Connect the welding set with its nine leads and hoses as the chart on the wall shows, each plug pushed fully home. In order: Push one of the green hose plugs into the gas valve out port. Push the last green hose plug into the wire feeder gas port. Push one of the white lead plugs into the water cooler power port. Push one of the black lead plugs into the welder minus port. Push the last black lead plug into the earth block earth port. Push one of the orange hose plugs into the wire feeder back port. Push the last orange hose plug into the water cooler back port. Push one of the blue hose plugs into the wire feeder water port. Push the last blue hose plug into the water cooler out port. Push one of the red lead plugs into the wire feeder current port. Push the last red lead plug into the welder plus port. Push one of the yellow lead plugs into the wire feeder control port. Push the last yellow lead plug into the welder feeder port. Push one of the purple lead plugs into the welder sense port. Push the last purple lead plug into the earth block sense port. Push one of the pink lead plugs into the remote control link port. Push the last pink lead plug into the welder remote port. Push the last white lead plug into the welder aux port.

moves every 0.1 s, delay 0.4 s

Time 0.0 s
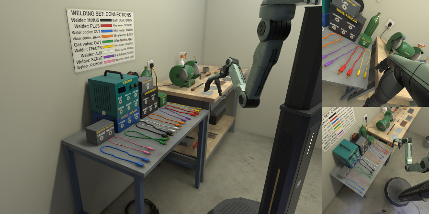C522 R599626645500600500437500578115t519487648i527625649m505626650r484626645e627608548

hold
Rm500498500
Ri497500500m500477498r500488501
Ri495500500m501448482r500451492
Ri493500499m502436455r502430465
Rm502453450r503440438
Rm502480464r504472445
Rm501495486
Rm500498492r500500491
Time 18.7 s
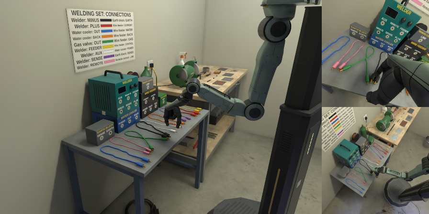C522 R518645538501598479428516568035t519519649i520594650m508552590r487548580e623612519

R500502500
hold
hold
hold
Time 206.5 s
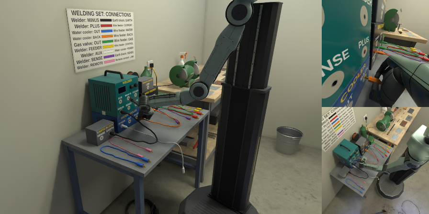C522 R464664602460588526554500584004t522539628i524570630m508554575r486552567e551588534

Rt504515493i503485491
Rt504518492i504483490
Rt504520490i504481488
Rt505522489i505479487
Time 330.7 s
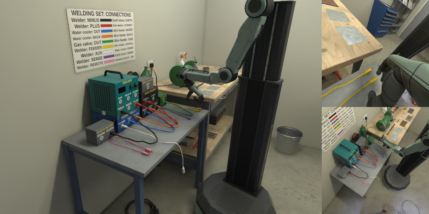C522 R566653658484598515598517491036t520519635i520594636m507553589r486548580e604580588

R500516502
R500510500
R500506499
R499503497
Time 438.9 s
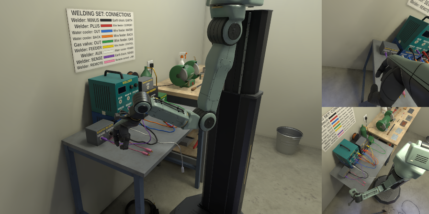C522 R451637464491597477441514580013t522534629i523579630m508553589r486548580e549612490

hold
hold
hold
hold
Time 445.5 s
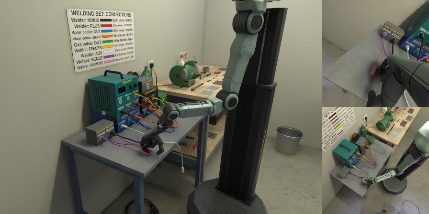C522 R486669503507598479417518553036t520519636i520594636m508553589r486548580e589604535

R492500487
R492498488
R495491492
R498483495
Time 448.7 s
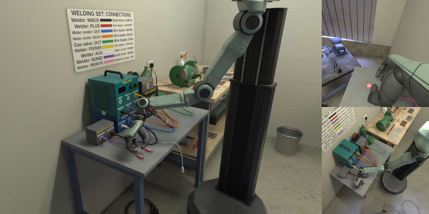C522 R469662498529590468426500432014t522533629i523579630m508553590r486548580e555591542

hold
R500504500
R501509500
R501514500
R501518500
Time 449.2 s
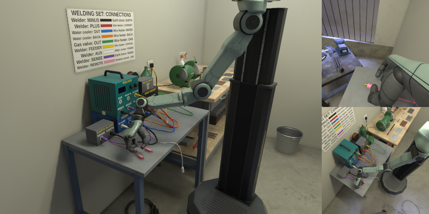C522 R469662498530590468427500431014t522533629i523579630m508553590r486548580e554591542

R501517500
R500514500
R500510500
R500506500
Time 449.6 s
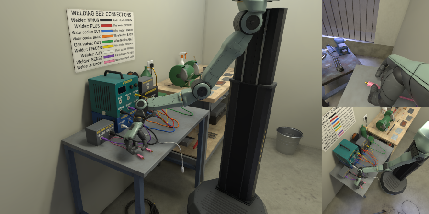C522 R470666498530590468427500432014t522533629i523579630m508553590r486548580e552589542

hold
hold
hold
hold
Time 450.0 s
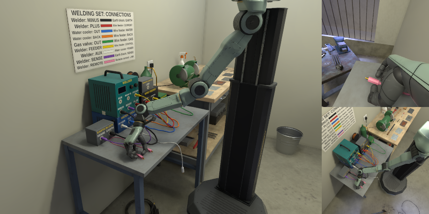C522 R470672498530590468427500431014t522533629i523579630m508553590r486548580e550588542

hold
Rt499504500i500497500
Rt499505500i500495500
hold
Rt500502500i501495500
R500501500t500501500i501495500
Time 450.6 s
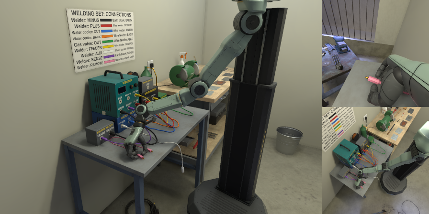C522 R470672498530590468427500432013t523534629i523579630m508553590r486548580e550588542

Rt500501500i501495500
Rt499502500i500495500
Rt500498500i499500500
Rt500507497i501493496m500500498r500500498
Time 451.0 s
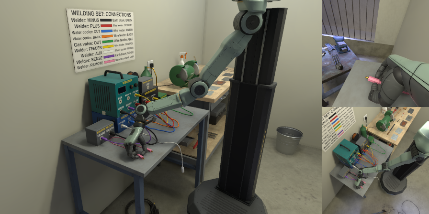C522 R470672498530590468427500432005t523538628i524573630m508553590r486548580e550588542

Rt502516492i503485490m500499496r500500496
Rt503523488i505479487
Rt502517491i503484490m500500496r500500496
R500497500t502514494i503486493m500500496r500500497
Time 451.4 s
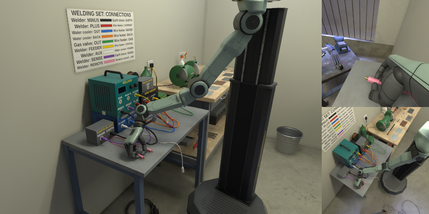C522 R470672498530590468427500432004t523539628i524570630m508553590r486548579e550588542

R500493500t501510496i501490496m500500496r500500497
R500487500t501509496i499491496m500500496r500501497
R500480500m500500496r500501497
R500479500t502511495i501489494m500500496r500501497
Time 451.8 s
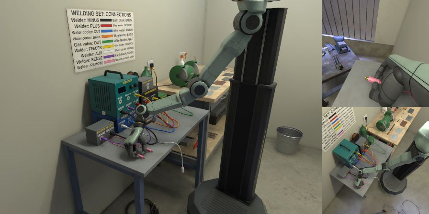C522 R470672498530590468427500432001t522541628i528568629m508552584r487548574e550588542

R501485500t503513494i502487493m500500496r500501497
R500491499t503516492i503485491m500501497
Ri503486492r500501498
Rt502511495i502490495m500501498r500501498
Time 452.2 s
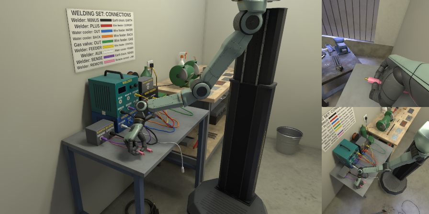C522 R470665498530590468427500432001t522540628i525569630m508552579r486549571e554591542

Rt502510496i502491496m500501499r500502498
Ri500491495
R500498501500501500500r500501500
R500493501498503499500
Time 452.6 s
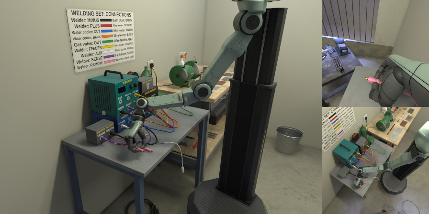C522 R470662498530590468427500432001t522540628i526568630m508553576r486551568e555591542

R500485501497507497500
R500475502495513495500
R499465503492517493500t502510495
R500457504489521491500t502513494i502488493
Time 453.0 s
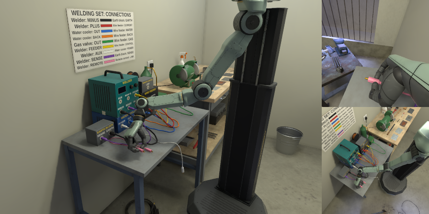C522 R470661498530589466426500433002t523540628i524569630m508554575r486552567e556591542

R499452504487524491500t502515492i503486491
R500450504486525492500t503518491i504484490
R500449503486525493500t503520490i504482489
R500449503485525495500t503522488i504480487
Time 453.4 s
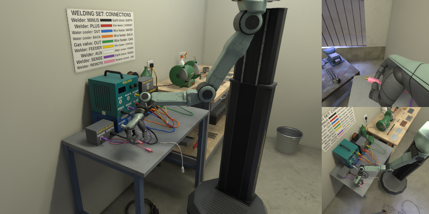C522 R469646499528582449411501454002t523540628i524569630m508554575r486552567e565596543

R499448503485525497500
R498445503486525501500
R497442503487525504500i504479487
R497439503489526507500
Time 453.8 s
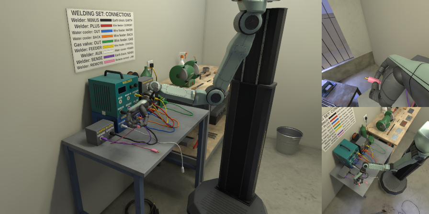C522 R468623499510567426401504490001t522541628i525568630m508554575r486552567e578601544

R497439502491525509500
R497445501493522510500
R496451501495519510500
R496454501496518509500
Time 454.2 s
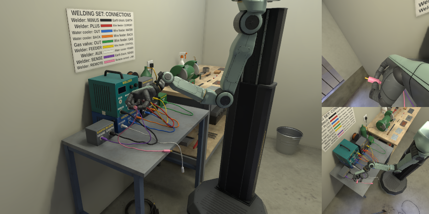C522 R466597501475551418404500529001t522541628i525568630m508554575r486552567e590604542

R496454501496518509500
R496455500496517509500
R497454500496517508500
R498450501494518508500
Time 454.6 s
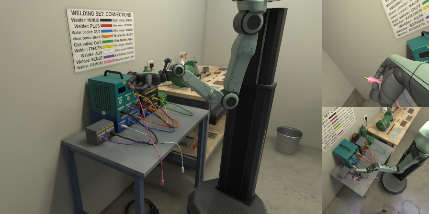C522 R463574502445539427418490557001t522541628i525568630m508554575r486552567e592604540

R498449501493519508500
R499444502493520509500
R500438503492521510500
R503433506491522511500
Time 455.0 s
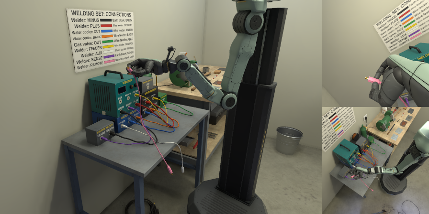C522 R461552504423526442438486577001t522541628i525568630m508554575r486552567e586603535

R507429510491524512500
R511430515491524513500
R515432519493524515500
R519441523495525515500
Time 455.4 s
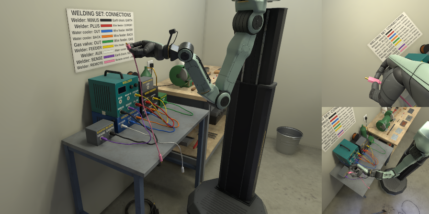C522 R461525507406507468467489594001t522541628i525568630m508554575r486552567e571597523

R523455528496525515500
R526471531497525515500
R529486534498525515500
R530496536500524514500
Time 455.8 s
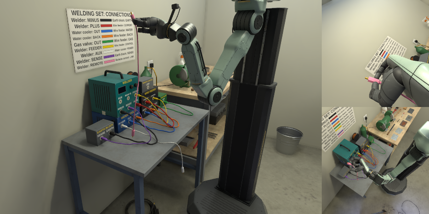C522 R468495517401484504504497600001t522541628i525568630m508554575r486552567e557585508

R531501538501523511500
R532502539501521508500
R533503538501519505500
R532507537500517502500
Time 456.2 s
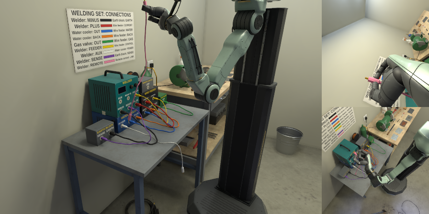C522 R482486533415464538539504592001t522541628i525568630m508554575r486552567e555583508

R529514536499513499500
R526523533499509497500
R522535530498504495500
R518545526497500494500
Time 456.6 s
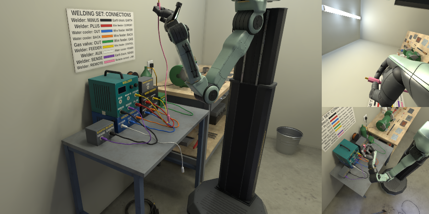C522 R498488549432457559563507578001t522541628i525568630m508554575r486552567e556587515

R514552522497497492500
R510556517496496491500
R506557513496495492500
R502558510495495491500
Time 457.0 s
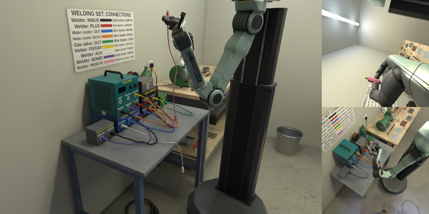C522 R509502563433462564568505573001t522541628i525568630m508554575r486552567e570597525

R499558509494496491500
R496559510492496490500
R494560514490495489500
R494559519487496488500
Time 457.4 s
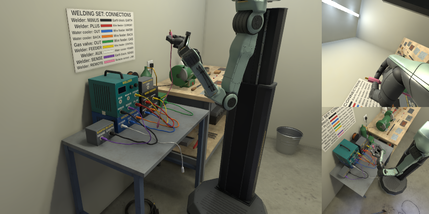C522 R511528569424474560562501579001t522541628i525568630m508554575r486552567e593604536

R494558524485497486500
R492556529485498483500
R490553534485499479500
R489549537484499477500
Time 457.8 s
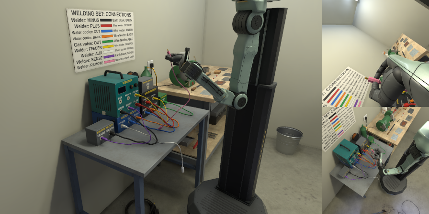C522 R509555575418494557557504582001t522541628i525568630m508554575r486552567e608606543

R488545540484500476500
R488541542485500476500
R488538544485500475500
R487535545485499475500
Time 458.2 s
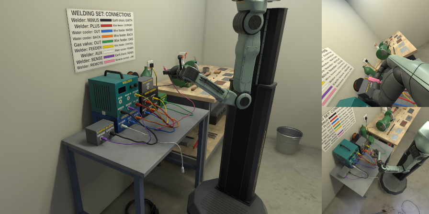C522 R506581589420530552556508582001t522541628i525568630m508554575r486552567e610605543

R486533547486499475500
R485530547487499476500
R482526542489499480500
R479521536491499485500t504522488
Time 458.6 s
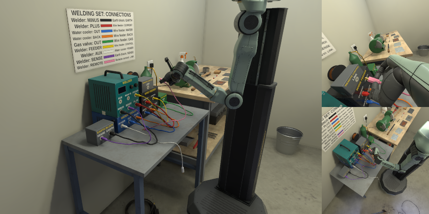C522 R502600608437567540558507581001t522541628i525568630m508554575r486552567e596605545

R477514528495500491500
R476509521498500495500
R479505515
R483501510
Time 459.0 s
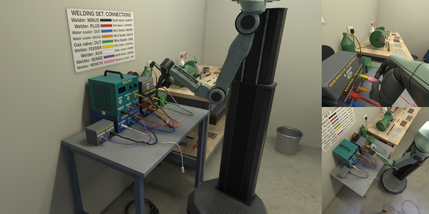C522 R496614626459588524558505581001t522541628i525568630m508554575r486552567e577600555

R489499506
R495499503i504480487
R498498501t504518491i504484490
Rt503514493i502487493m500501498r500501498
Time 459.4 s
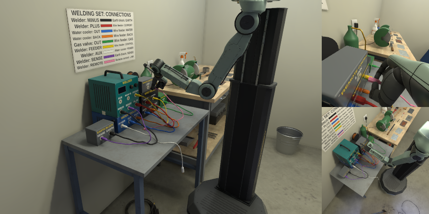C522 R487618633464590522559504581001t522541628i525568630m508554575r486552567e568596560

Rt503509496i502491496
Rm500500499r500500499
Ri502491495m500500501r500499501
hold
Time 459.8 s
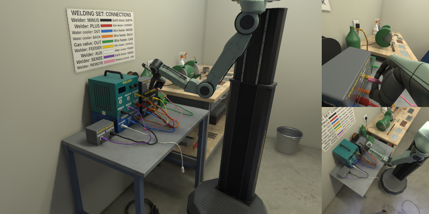C522 R486618634463590523559504581001t523541628i524568630m508554575r486553567e566595561

hold
hold
hold
hold
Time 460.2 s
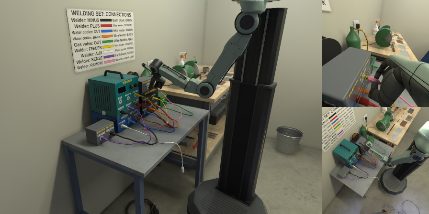C522 R486617634463590523559504581002t524540628i525569631m508555575r486552567e566595561

hold
hold
R500500499500497499500
R500500499499495498500
R499500500499496498500
R498500501499497499500
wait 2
